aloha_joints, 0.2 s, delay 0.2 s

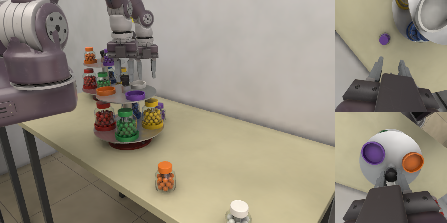R joints -37 24 21 104 0 31 164, 358 40 237, 0 1 -100, -80 60 0, 31. L joints -3 47 6 91 0 35 -109, 515 166 194, 1 0 -100, -93 37 -1, 44. Torso joints 838. Base. Camera -46 -817 493, 52 77 -38, 83 -56 -2
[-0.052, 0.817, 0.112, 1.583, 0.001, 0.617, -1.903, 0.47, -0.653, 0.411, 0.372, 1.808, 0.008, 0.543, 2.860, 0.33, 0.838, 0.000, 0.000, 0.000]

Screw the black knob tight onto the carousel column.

[-0.052, 0.818, 0.111, 1.583, 0.001, 0.617, -1.903, 0.47, -0.654, 0.406, 0.377, 1.810, -0.003, 0.537, 2.425, 0.49, 0.838, 0.000, 0.000, 0.000]
